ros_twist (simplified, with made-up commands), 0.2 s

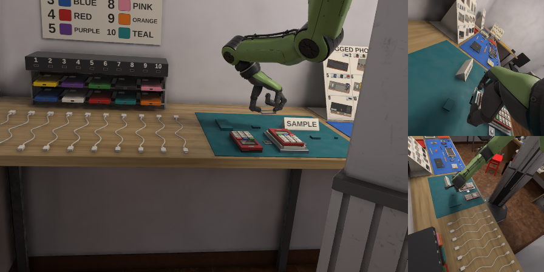R 342 -509 61, -9 0 -100, -74 -66 7, 23, tips 16 20 107, 16 73 108, 7 45 64, -10 42 57. Base. Camera -171 565 355, 54 -78 -31, -80 -59 7

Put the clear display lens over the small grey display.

twist: {linear: {x: -0.179, y: 0.076, z: -0.052}, angular: {x: -0.32, y: -0.17, z: 0.16}}
gripper: {position: 0.008}
thumb: {thumb_x: 0.000, thumb_y: 0.000, thumb_z: 0.000}
index: {index_x: 0.000, index_y: 0.000, index_z: 0.000}
middle: {middle_x: 0.000, middle_y: 0.000, middle_z: 0.000}
ring: {ring_x: 0.000, ring_y: 0.000, ring_z: 0.000}
cmd_vel: {linear: {x: 0.000, y: 0.000}, angular: {z: 0.00}}
